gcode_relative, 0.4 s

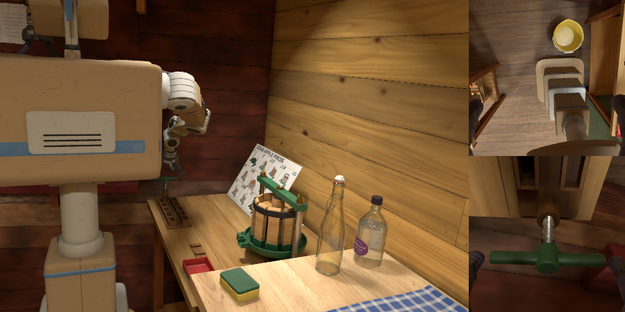R 593 -344 921, 46 1 -89, -3 100 0, 126, tips 0 -72 146, 0 72 147. L 391 124 1392, 0 0 -100, 0 -100 0, 126, tips 0 75 146, 0 -74 147. Base. Camera -1060 -61 1476, 91 -34 -25, -33 -94 6

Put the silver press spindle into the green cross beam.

T1 G91 G1 X0.4 Y0.6 Z-2.1 A0.0 B0.0 C0.0 S117.2
T1 M100 (thumb) 0.0 5.9 0.0
T1 M100 (index) 0.0 -5.3 0.1
